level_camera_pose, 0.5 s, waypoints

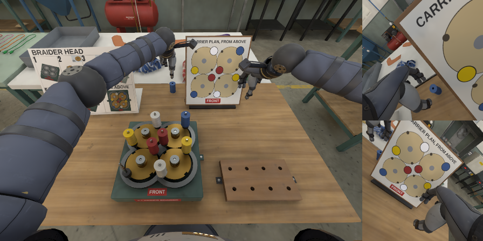R 259 403 473, 0 100 0, -4 0 100, 51, tips 15 14 125, 24 79 126, 6 79 125, -10 40 66, -22 39 59. L -45 426 638, 0 100 -1, 4 -1 -100, 50, tips 15 -14 124, 24 -79 126, 7 -79 125, -10 -40 66, -21 -39 59. Base. Head 0 52. Camera 569, 0 79 62, 100 0 0
R565601368500600500496500600051t500500500i500500500m500500500r500500500l500500500 L489607409500600499504499400050t500500500i500500500m500500500r500500500l500500500 B500500500 E500500

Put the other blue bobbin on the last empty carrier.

R565600368500600500496500600051 L489606409500600499504499400050l501500499 B522500500
